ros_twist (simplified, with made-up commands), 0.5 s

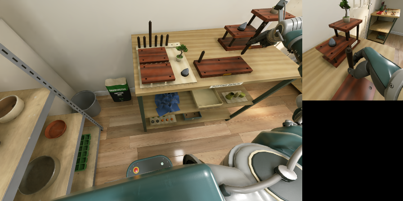R 598 -705 952, 60 12 -79, 21 -98 1, 12, tips 15 33 124, 24 59 126, 6 60 125, -10 42 56, -22 42 51. Base. Camera 119 -21 1302, 52 -10 -85, -20 -98 0

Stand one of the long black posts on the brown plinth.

twist: {linear: {x: -0.002, y: -0.001, z: -0.021}, angular: {x: 0.00, y: 0.00, z: 0.00}}
gripper: {position: 0.000}
thumb: {thumb_x: 0.000, thumb_y: 0.000, thumb_z: 0.000}
index: {index_x: 0.000, index_y: 0.000, index_z: 0.000}
middle: {middle_x: 0.000, middle_y: 0.000, middle_z: 0.000}
ring: {ring_x: 0.000, ring_y: 0.000, ring_z: 0.000}
little: {little_x: 0.000, little_y: 0.000, little_z: 0.000}
cmd_vel: {linear: {x: 0.000, y: 0.000}, angular: {z: 0.000}}
